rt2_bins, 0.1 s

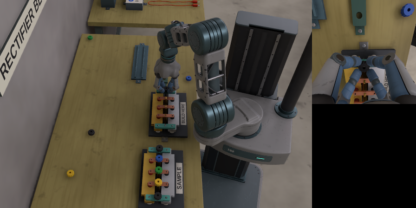R -52 -336 68, 1 0 -100, 52 86 0, 24, tips 0 -21 157, 21 0 157, 0 22 157, -22 0 158. Base. Camera 960 -83 1122, -64 -19 -75, -30 96 1

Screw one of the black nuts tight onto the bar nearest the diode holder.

0 128 128 129 128 129 154 206 128 126 128 129 128 128 128 129 128 127 128 128 128 128 128
